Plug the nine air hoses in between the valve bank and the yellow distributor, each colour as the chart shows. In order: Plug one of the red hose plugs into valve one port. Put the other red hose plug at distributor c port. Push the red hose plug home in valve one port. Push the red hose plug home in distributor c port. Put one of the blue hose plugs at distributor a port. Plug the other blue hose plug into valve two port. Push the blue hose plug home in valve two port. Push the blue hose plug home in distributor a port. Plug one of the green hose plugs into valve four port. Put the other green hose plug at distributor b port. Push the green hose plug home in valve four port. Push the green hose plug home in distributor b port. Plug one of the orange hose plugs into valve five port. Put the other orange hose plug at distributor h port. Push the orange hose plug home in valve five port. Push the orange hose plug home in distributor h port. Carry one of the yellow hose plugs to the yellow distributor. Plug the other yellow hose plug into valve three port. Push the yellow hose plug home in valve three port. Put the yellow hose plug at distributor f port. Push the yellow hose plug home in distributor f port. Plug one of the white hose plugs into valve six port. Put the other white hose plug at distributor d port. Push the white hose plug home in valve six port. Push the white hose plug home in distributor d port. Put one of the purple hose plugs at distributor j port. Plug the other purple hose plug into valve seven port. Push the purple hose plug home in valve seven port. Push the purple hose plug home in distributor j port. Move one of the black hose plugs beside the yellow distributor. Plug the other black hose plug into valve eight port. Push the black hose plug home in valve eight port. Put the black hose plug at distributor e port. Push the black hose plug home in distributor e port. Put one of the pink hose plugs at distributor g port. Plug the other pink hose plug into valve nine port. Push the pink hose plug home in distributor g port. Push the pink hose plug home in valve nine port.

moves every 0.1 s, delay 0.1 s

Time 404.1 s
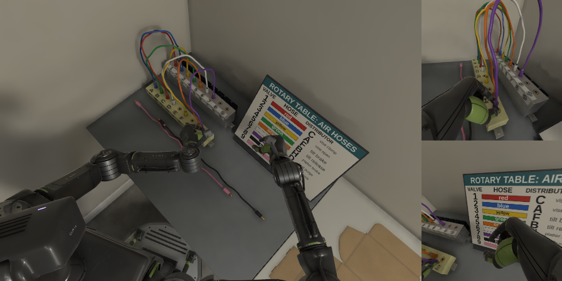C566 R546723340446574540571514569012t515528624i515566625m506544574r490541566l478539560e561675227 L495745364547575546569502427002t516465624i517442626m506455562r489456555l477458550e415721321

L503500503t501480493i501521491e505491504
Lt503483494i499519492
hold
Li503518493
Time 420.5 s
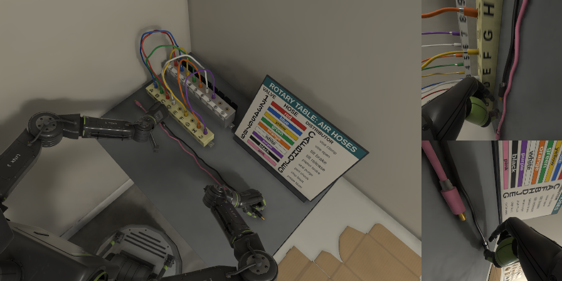C566 R547762287550568447572500569010t515529624i516565625m506544574r490540566l478539560e528683237 L443761395460568561417500445006t515468624i516438624m506457573r490460566l479461559e376691336

R499504500 L498505499t500503501i499498501m500500501r500500501l500500501
R499502500 Lt500503501i499498501
hold
Rt501500500 Lt501504501i500497501
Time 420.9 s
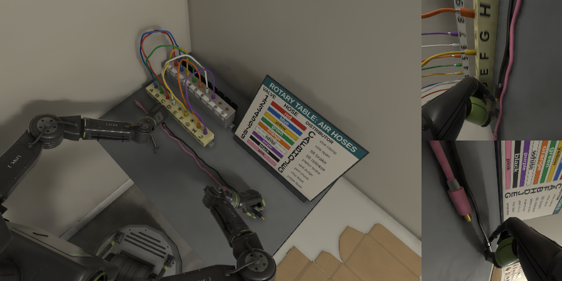C566 R548763287551568447572499569010t514529624i515564625m506544574r490540566l479539560e528684238 L443762394460568561416501445008t514470624i515437625m507457574r490460567l478461560e376692336

Lr500500499
Ri500501500 Li499496501
R499500499 L499500496500497500500t501502500
R499499499t502501500 L500498492500494500500t502502500
L503498488499492500500i500497500
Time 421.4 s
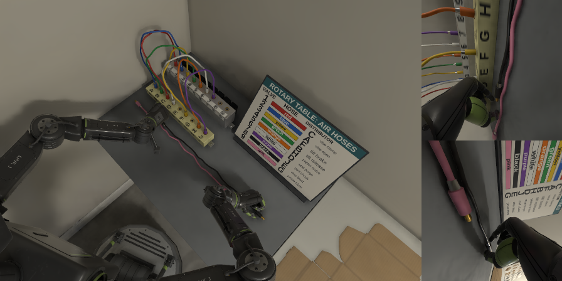C566 R548763287551568447572500569011t514528624i515564625m506544574r490540566l479539560e528684238 L443762393458568560418501443012t514472625i515434626m506457574r490460566l478461560e376692336

L506498485500491500500i500499500
L510498483500492500500i500501500
Rt502501500i499501501 L514498482500494500500t501500500i500502500
L515499484e516511489
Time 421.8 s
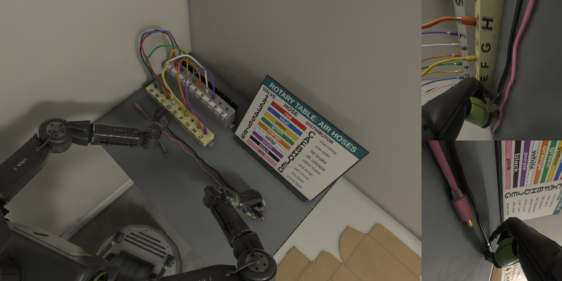C566 R548763287551568447572500569011t515529624i515565625m506544575r490540566l479539560e528683238 L448762386451569554426500432013t515473624i515434626m506457574r490460566l478461560e385694332

Rt501505500i500496500 L512499486t500495500i501507500e511514491
Ri501493500 L507500490e506510494
R498501499t500505500i501493500 L503501495t500495500i501507500e504507496
R498501499t500505500i501493500 Lt500495500i501507500e502507497
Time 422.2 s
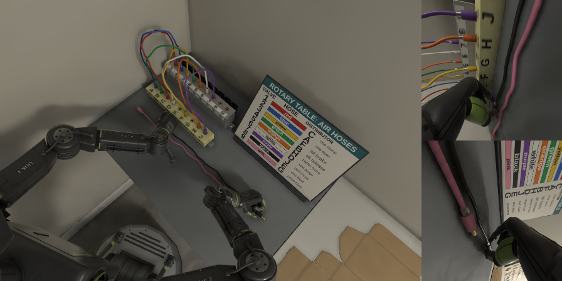C566 R548763287551568447572500569006t515532624i515562626m506544575r490540566l479539560e528683238 L452762382450568554427500432006t515469625i516439626m506457574r490460566l478461560e387698330

Rt500505500i501491499 Lt500495500i501508499
Rt501500500 Lt500499500
Rt502514495i503482493m500500498r500500498l500500499 Lt501486495i503518493m500500498r500500499l500500498
R497499499t504528488i506469485m500500497r500500497l500500497 L499499497t503471487i506531485m500500497r500500497l501500497
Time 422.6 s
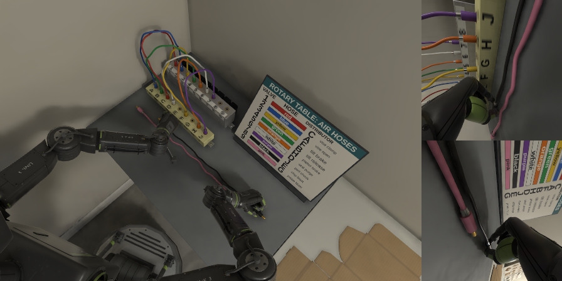C566 R548763288551568448572499569003t515533625i515560627m506544574r490540566l479539560e528683238 L452762382450568554427500432003t515468625i516442627m506457574r490460566l478461560e387699329

R496497500t505538479i508461476m500500497r500500497 L500496496t505461480i508539477m500500497
R495492501t505537480i508462477m500500497r500500497l501500497 L501493496i508537477m500500497r500500497l501499497e501504499
R496489502t504531485i506467483m500500497r500500497l501501497 L501490498t505468486i507532483m500500497r500500497e500504499
R497492501t503523491i504475489m500500497r500500497 L499493498t504476491i504525489m500500497l501500498
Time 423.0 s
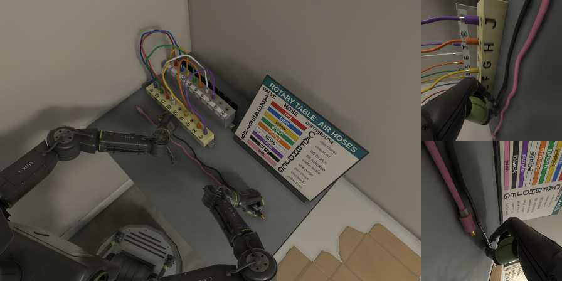C566 R547761288551568447572500569000t515536624i516558626m506544570r490540562l479539556e528682238 L453760380450568553427500432001t514466624i516444626m507456570r490460562l479460556e387700329

Rt503518494i503480492m500500497r500500497l500500498 Lt504481493i504519492m500500497r500500497l500500498
R499498500m500500497r500500497l500500498 Lm500500497l500500498
Rm500500497l500500498 Li500520491m500500497r500499497l500500498
Lt507482494i493519491m500500497l500499498
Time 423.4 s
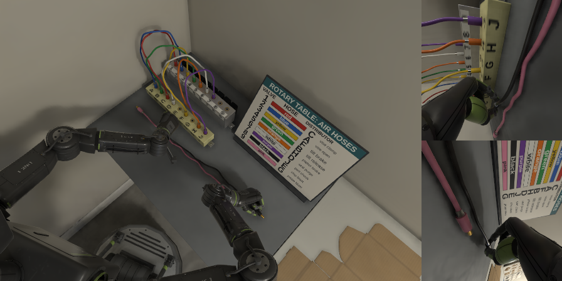C566 R547760288551568447572500569001t515534624i516558626m506544566r490540559l479540553e528682238 L453759380450568553427500432000t511463623i529447625m507456566r490460559l479460553e386699329

Rm500500497r500501498l500501499 Lt510484495i491519491m500500497r500499498l500499498
R498498500 Lt513485495i493521490m500499498
Lt515483494i500520491r499499499l500499499
Rm500501498r499501499l500501499 Li501519492m500499499
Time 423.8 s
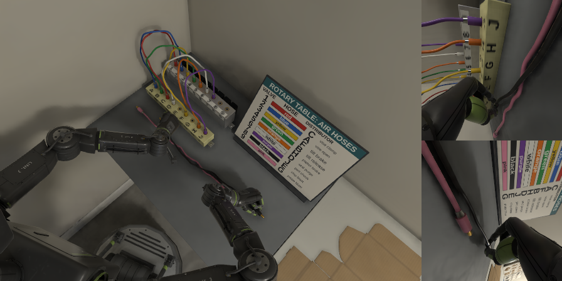C566 R546760288551568447572500569001t515534624i516558626m506544564r490541557l479541552e528682238 L453759380450568553427500432002t516467625i520444626m507456563r490459557l478459551e386699329

Lt507480492i500520491r500499499
hold
Rr500502499 Lt499480493i503517493r500498499
hold
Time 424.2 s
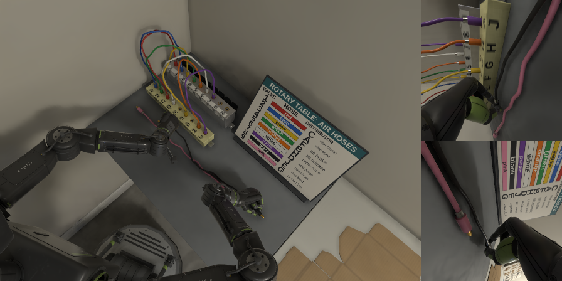C566 R546760288551568447572500569002t515534624i516558626m506545562r490542556l478541551e528682238 L453759380450568553427500432001t524466624i516444626m507455563r490458556l478458551e386699329

Lt495481493i503518493
hold
hold
L498500500
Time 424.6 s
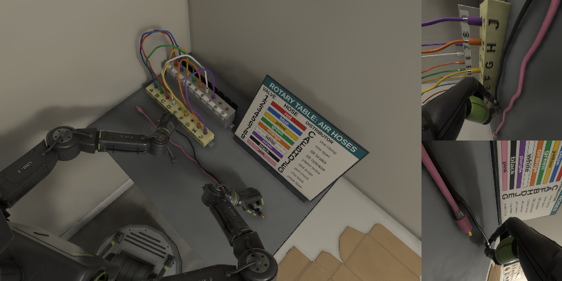C566 R546760288551568447572500569002t515534624i516558626m506545562r490543556l478541551e528682238 L453759380450568553427500432001t520465624i516443626m507455563r490457556l478458551e386699329

L496502502t498482494i504521492
L495504503e499509498
L496504503e499511497
L497502501e501507498
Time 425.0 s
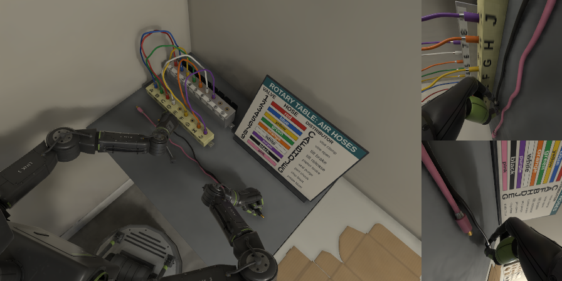C566 R546760288551568447572500569002t515534624i516558626m506545562r490543556l478541551e528682238 L452761382450568553427500432002t517466625i520443627m507455563r490457556l478458551e385702329

Lt501478492i500523490
L498502500t504474489i501527487
Lt505472488i502529486
Lt504480493i503520492l500500499
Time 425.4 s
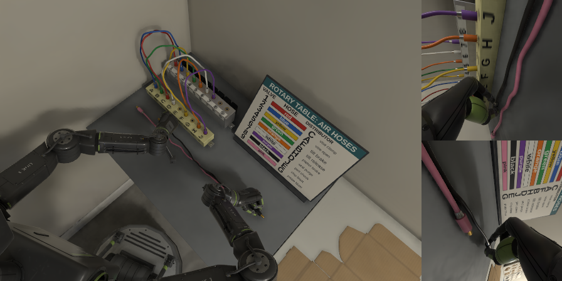C566 R546760288551568447572500569002t515534624i516558626m506545562r490543556l478541551e528682238 L452762382450568553427500432002t515466624i516444626m507455562r490457556l478458551e385703329

hold
R499497499 L499496498t504481493
R499496499 L500492498
R498492500 L501486498
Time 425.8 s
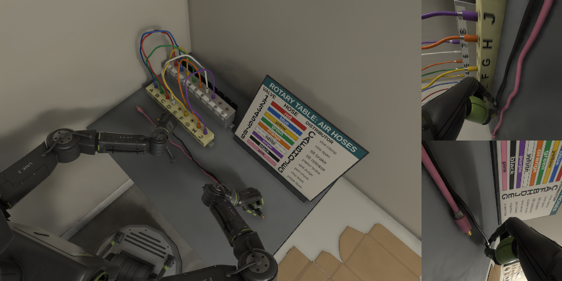C566 R547759288551568447572500569002t515534624i516558626m506545562r490543556l478541551e528682237 L452761382450568553427500432002t517466625i516443626m507455562r490457556l478458550e385702329

R497486501 L501482497t501481493l500500501
R499479501500499500500 L499478496500498500500
R502473500501498500500t503520493i503481493 L498473494500497499500
R508467500503496502500 L497467488498495498500
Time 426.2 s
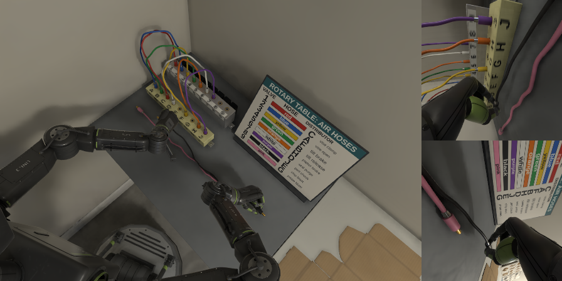C566 R547751289551569449571500571002t515534624i516558626m506545562r490543556l478541551e529679234 L453751380450569552428500430002t517466625i516443626m507455562r490457556l478458551e384698331

R516462502505493505500 L496462480495492496500
R520465502507491507500 L496464476492490493500t501478491i504522490l501500500
R520472503509490509500 L496472475491490491500t501474489i505526488e498488504
R518479503509491510500t503520492i504478491 L496480478490491490500t502470487i506530485
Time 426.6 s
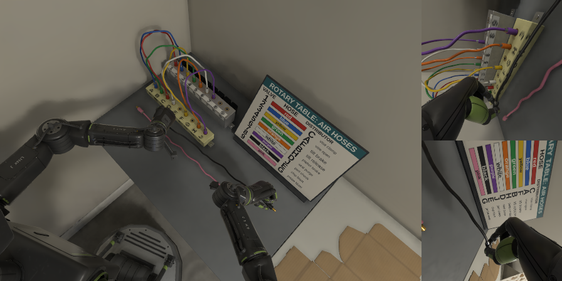C566 R555738291549579462561499579002t515535624i516558626m506545562r490543556l478541551e530675218 L451737370451578539438500422002t517466624i516443626m507455562r490457556l478458551e382692334

R515483503509493511500i504479492 L496484481489492489500t502467484i506533482
R511487503510495512500t502519493 L496488485489493488500t503464482i508536480
R508489502511496513500 L497491488490495487500t502467484i507533482
R506492500510496514500 L498493490490496486500t501471487i506529485
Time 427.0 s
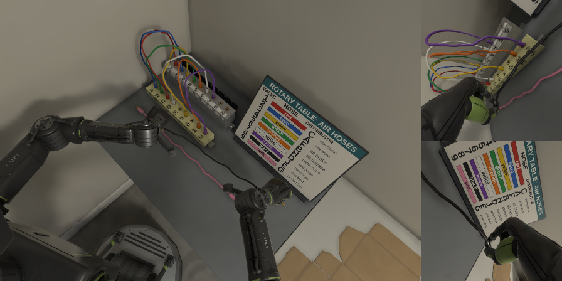C566 R560733293535591479555498584001t515536624i519559627m506545562r490543556l478541551e529675207 L451732362464591521445498416001t517465624i516444626m507455562r490457556l478458551e377693335

R505493500510497514500t503518493 L498494491490497486500t500479492i504522491m500499499r500500499l500500499
R504494501510498513500 L498495492490498487500t500482493i504520492
R503495501510498514500t505518493 L499496492490499486500
R502497501509499514500 L500497492490499486500m500500501l500500501
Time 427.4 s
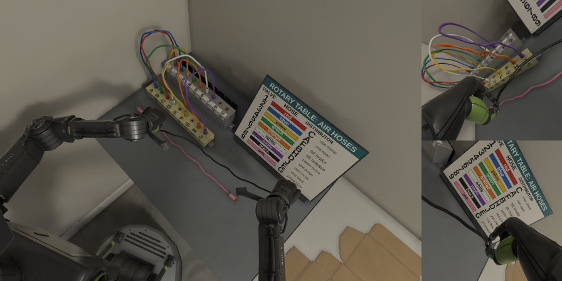C566 R562731294515599494552498586001t514536624i520558627m506545562r490543556l478541551e528676201 L452731358484599506448497415000t514464624i525444627m507454562r490457555l478458550e370697337

R501497502509499514500 L500498492490499486500t504483494i495521491r500500501
R501498502509498515500 L501498492491499485500t509484495e484511500
R500498502509498515500t506518494 L502498492491499485500t511483495i496522490l501500500
R498498503509499514500 L503499491491499485500t512482494i503520492
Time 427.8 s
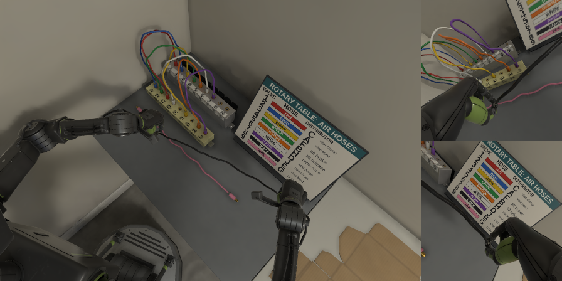C566 R562730296493599507550498586001t515536624i520559627m506545562r490543556l478541551e528676200 L454730355507599492448496415002t514466624i516444626m507454563r490457556l478458551e363702337

R497499504509499514500 L504500490491499485500i504519492
R495499505509499515500 L505499490491499485500t504480492i502519492
R493499505508499515500 L507499490492499485500t501480493i499520492
R486496516507503512500 L506500499495496488500
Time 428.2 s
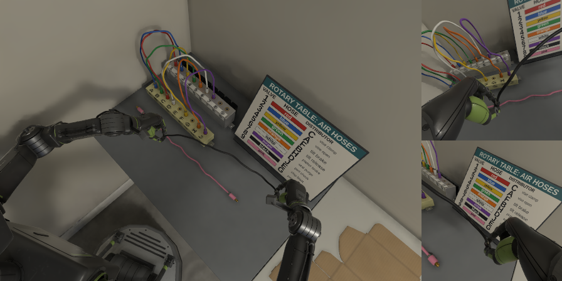C566 R560730299471594519550498587001t517535624i520558627m506545562r490543556l478541551e528676201 L458730350529593480449497414002t519466624i516443626m507454563r490457556l478458551e357710334

R478494530505510508500 L502499513497492492500i504519493
R473492539504513505500e504493518 L500499521498489495500e500503499
R472491540503514504500t505519493i500479491 L500499523499488495500e502501500
R472490540503514504500 L500498522500489495500i500521491
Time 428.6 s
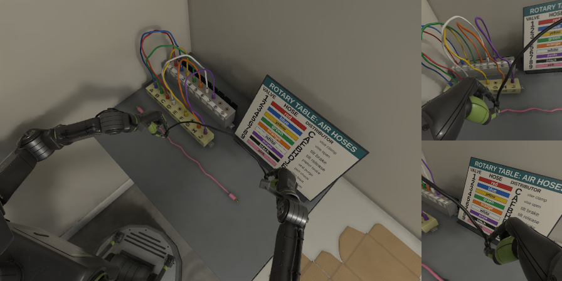C566 R550728315466589531564498577001t517535624i520558627m506545562r490543556l478541551e529674208 L459731358541589482462499407002t518466624i520443627m507454563r490457556l478458551e357712333

R472492539504514504500 L500497522500489495500
R473491539504514504500 L501498521500489495500
R473492539504513505500 L500499521500489495500t505480493i496521490
R474493540504512504500 L498499522499488495500
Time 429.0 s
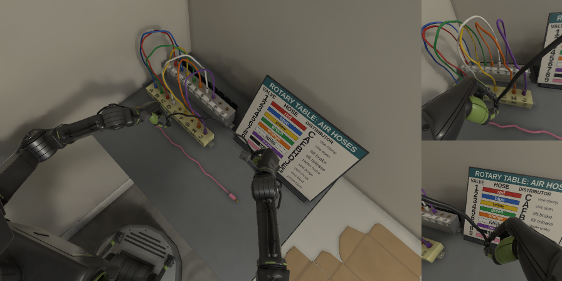C566 R538725333468585542578499562001t518535624i521558627m506545562r490543556l478541551e530671221 L460730368550586489478500402001t514465624i523445627m507454563r490457556l478458551e358713333

R475493541505511503500 L497498521499488495500t509480493
R475492542505510503500 L494498518500489495500i499520492
R475493541505510503500t505519493i498478491e492497544 L491497517501489495500
R474493541505510503500 L488497516501488495500
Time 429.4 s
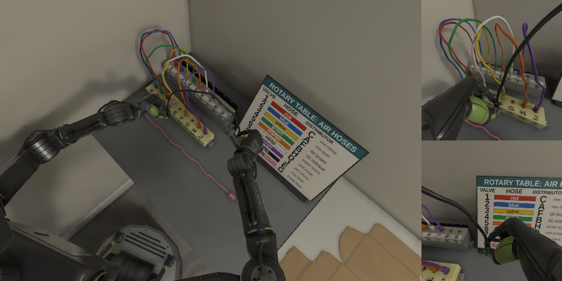C566 R528722350470581551586499551001t518535624i521558627m506545562r490543556l478541551e529670234 L459730376557582497494500400002t519466625i519443627m507454563r490457556l478458551e359715332

R475492541505510503500i495478490 L487497515500488495500
R477495541504509502500t508520492i490479490 L486497514500489495500t501481493i500521491
R479499542504507502500 L485497514500489495500e495501499
R486508542504501502500t509523491i497476489 L485497514500489495500
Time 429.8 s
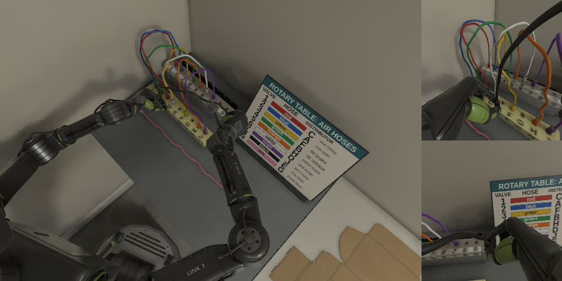C566 R518720369475576560592500539002t517534625i519557627m506545562r490543556l478541551e523671253 L454729384562578508512500401002t520466625i522443627m507454563r490457556l478458551e357717331

R495519540502495501500t504528488i504477490 L486497515501489495500t502480493i497522490
R501523532501493500500t498530487i506474488 L489498512500490496500
R503518523501493500500t496532484i507470484 L491498508500493497500
R502509512t495534483i508466481 L494498503501496498500t504479492i501519492
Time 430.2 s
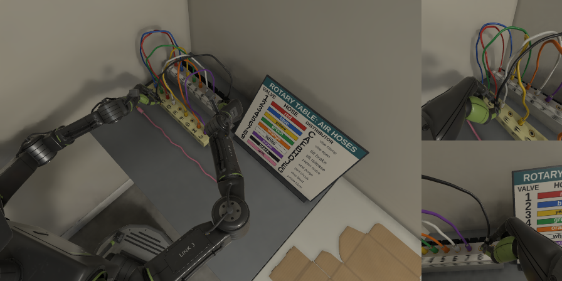C566 R516730386469574559589501546000t527538624i516557626m506545562r490543556l478541551e512678271 L448728391565573519528499404002t520467625i517444626m507454563r490457556l478458551e355718330

R500502503500499499500t495535481i509463478 L497498500t502479492i502517493
Rt492530485i507467482 L499498499
Rt490523490i505474487r500501499l500501499 Lt498480493
Rt488515494i503481492m500500499
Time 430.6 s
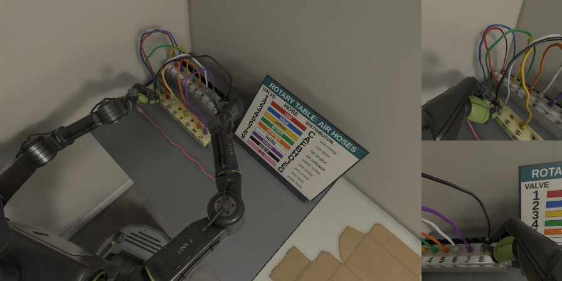C566 R516730387469574559588500547000t527538623i516557626m506545562r490543555l478542551e511679272 L447728391566573520530500404002t523466624i517444626m507454563r490457556l478458551e355718330

hold
Ri504479492m500500501 Lt497481493i502519492
Rm500500501r500500501l500500501
R499498498
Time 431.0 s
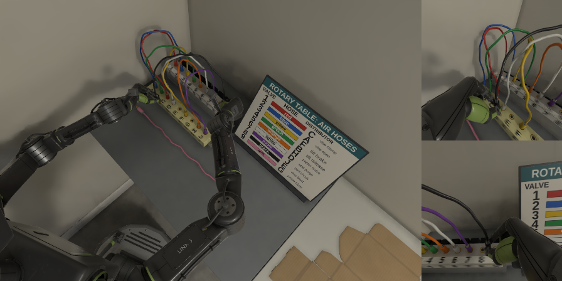C566 R516730388469574559588500547001t515535624i518558627m506545562r490544555l478542550e511679272 L448728391566573520529500404001t522465624i516444626m507454563r490457556l478458551e355718330

Rt501518493 Lt496481493
Rt505517494
hold
hold
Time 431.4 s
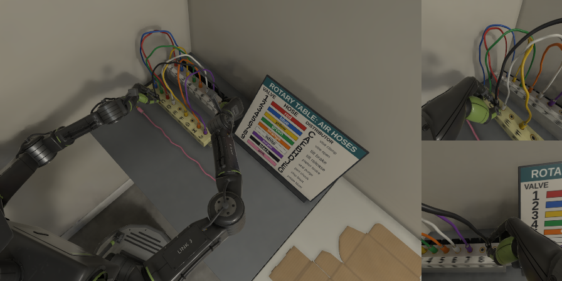C566 R516730387469574559588500547000t512536623i519558627m506545563r490544556l478542551e512679272 L448728391566573520529500404001t520465624i516443626m507454563r490457556l478458551e355718330

Rt507517494i500479491
Lt497482493i504520492
Rt508518494
hold
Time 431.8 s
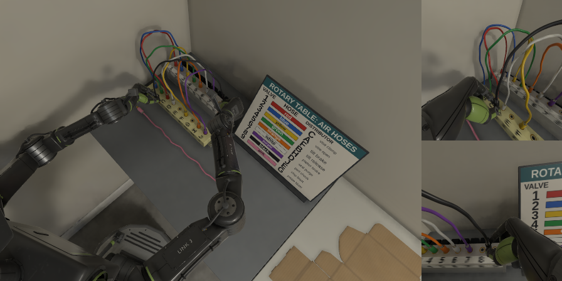C566 R516730387469574559588500547002t515535624i516558626m506545563r490544556l478542551e512679272 L448728391566573520529500404002t516465624i522443627m507454563r490457556l478458551e355718330

hold
Rt503519493i504481492 Lt506483494i496520491
hold
Lt511484494i497520491
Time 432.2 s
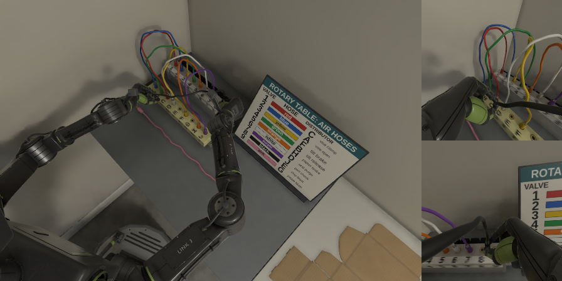C566 R516730387469574559588500547002t519534624i520558626m506545563r490544556l478542551e512679272 L448728391566573520529500404000t510464623i520444626m507454563r490457556l478458551e355718330

Lt512482494i500520492
Rt501520493i499480492 Li502519492
Lt506480493i503518493
hold
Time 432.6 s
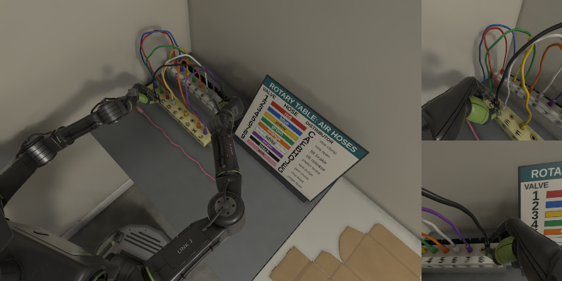C566 R516730387469574559588500547002t517535624i519558626m506545563r490544556l478542551e512679272 L448728391566573520529500404002t519466624i520444627m507454563r490457556l478458551e355718330

Lt501481493i500520491
Lt500481493i503518493
Lt497487495i503516493
Lt495502502i500499501m500502512r500503510l501503509
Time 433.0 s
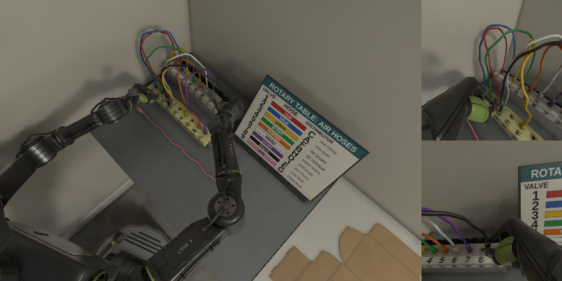C566 R516730387469574559588500547002t517535624i518558626m506545563r490544556l478542551e512679272 L448728391566573520529500404000t520459622i517450624m507454563r490457556l478458551e355718330

Lt495501502
Lt496499501
Lt497496500
Lt500490496i502511496m500500499
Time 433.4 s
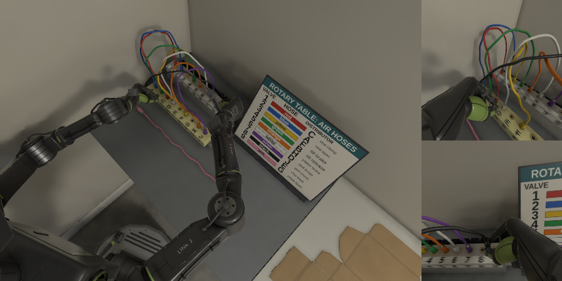C566 R516730387469574559588500547002t517535624i518558626m506545563r490544556l478542551e512679272 L448728391566573520529500404000t516460625i517448626m507456575r490460566l479461560e355718330

Lt502476489i505525488m500500497r500500497l500500498
Lt501485494i503517493l501500497
Lt500495499i501507498m500500497r500500497
Lt502481492i504521491m500500497r500500497l501499497
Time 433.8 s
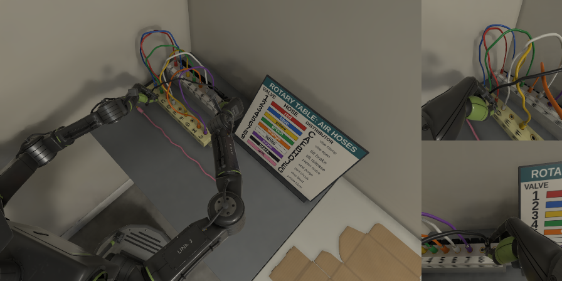C566 R516730387469574559588500547002t517535624i518558626m506545563r490544556l478542551e512679272 L448728391566573520529500404000t516458624i517449625m507456572r490460563l479461557e355718330

Lt504468482i507534480m500500497r500500497
Lt505463479i508537476m500500497r500500497l500500498
Lt505464479m500500497r500500497l500500498
Lt504472485i506528484m500500497l500500498
Lt504480490i504520490m500500497r500499497l500499498
Lt503489495i503511495m500500497l500499498
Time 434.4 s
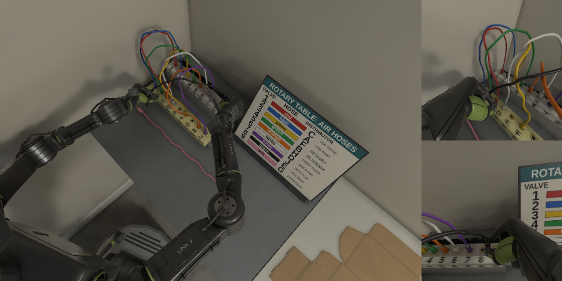C566 R516730387469574559588500547002t517535624i518558626m506545563r490544556l478542551e512679272 L448728391566573520529500404000t513457623i517450625m507456566r490460558l479460553e355718330

Lt502499499i502502499m500500497r500499497l500499498
Lt501500499i501501500m500499498r499499499
Rt503519493 Lt502485493i501516492m500499501r499499501l500499501
Lt504471485i504531482
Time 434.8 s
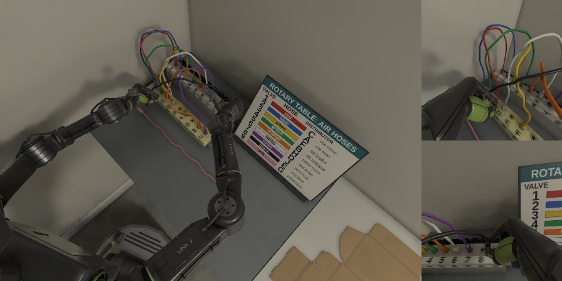C566 R516730387469574559588500547002t517535624i518558626m506545563r490544556l478542551e512679272 L448728391566573520529500404000t514459623i517449625m507455563r490458556l478459551e355718330

Lt506465480i509536476m500500501r500499501l500500501
Lt507465481i508534478m500500499r500499499l500500499
hold
Lt509482491i505516490m500500497r500499498l500499498
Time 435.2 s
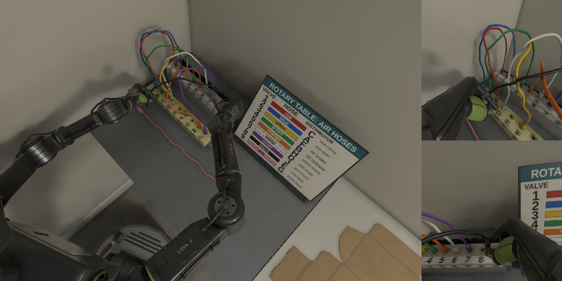C566 R516730387469574559588500547002t517535624i518558626m506545563r490544556l478542551e512679272 L448728391566573520529500404000t509444616i520468616m507455563r490457557l478459551e355718330

Lt507496499i501499501m500499498r500499498l500499498
Lt506504502i500492505m500499498r500499498
Lt504511505i499486506m500499497r500499498l500499498
Lt504512506i500486506m500501500r499500500l501500501
Li500488504m500502503r500501503l501501503
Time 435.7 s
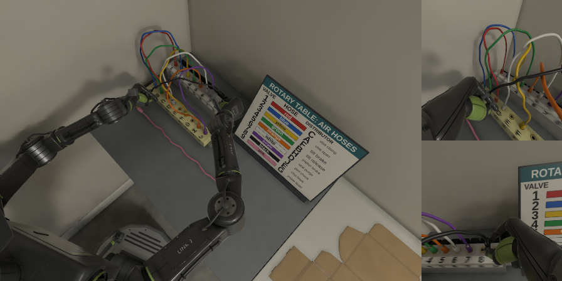C566 R516730387469574559588500547002t517535624i518558626m506545563r490544556l478542551e512679272 L448728391566573520529500404000t509447618i520463619m507453561r490456554l478457549e355718330

Lm500502505r500502504l501502504
Lt504507503i501492503m500501505r500501504l501502503
Lr500501503l501501502
Lt503507503m500501502l501500502
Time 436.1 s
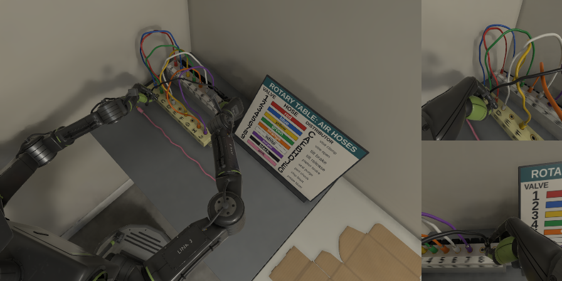C566 R516730387469574559588500547002t517535624i518558626m506545563r490544556l478542551e512679272 L448728391566573520529500404000t509451620i520458620m507456565r490458558l478459553e355718330

hold
Li501493503m500500501l500500501
Lt504502501i501498502m500500501r500500501
Lt506488494i503513494
Lt508475486i505526484m500500499r500500499l500500499
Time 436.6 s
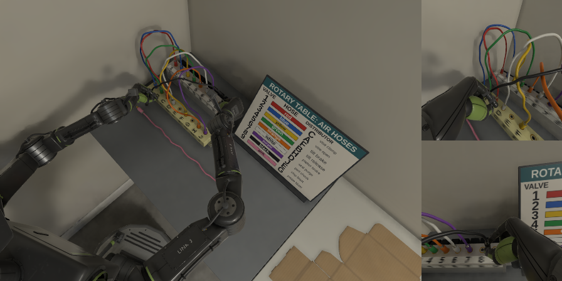C566 R516730387469574559588500547002t517535624i518558626m506545563r490544556l478542551e512679272 L448728391566573520529500404000t509452621i520456623m507456568r490458560l478460555e355718330

Lt509472484i507528481m500500497r500499497l500499498
Lt509476486i506521485
Lt509481488i505512490m500500497r500499497l501499498
Lt507489494i503504497m500500497l500499498
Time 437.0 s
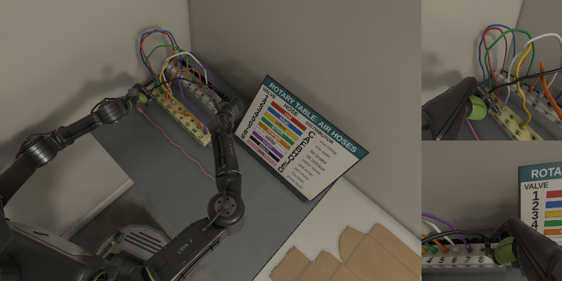C566 R516730387469574559588500547002t517535624i518558626m506545563r490544556l478542551e512679272 L448728391566573520529500404000t509444616i521469616m506454566r490457557l478459552e355718330

Lt506497499i501497502m500500497r500499498
Lt505506503i501490506m500500497r500499498l500499498
Lt504514505i500483508r500499498l500499498
Lt503513505m500501498r500500499l501500500
Lm500501501r500501502l501501502
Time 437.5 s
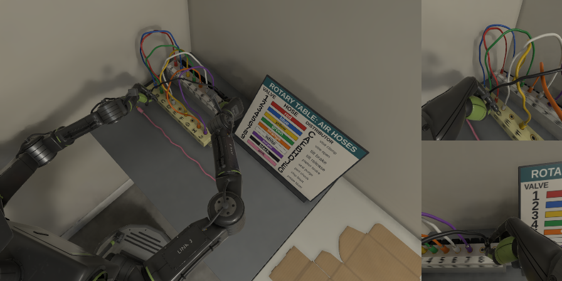C566 R516730387469574559588500547002t517535624i518558626m506545563r490544556l478542551e512679272 L448728391566573520529500404000t510450618i520460621m506454563r490456555l478457550e355718330

Lm500502503r500502504l501502503
Lt502511504i500489504m500502512r500503511l501503509
Lm500501510
hold
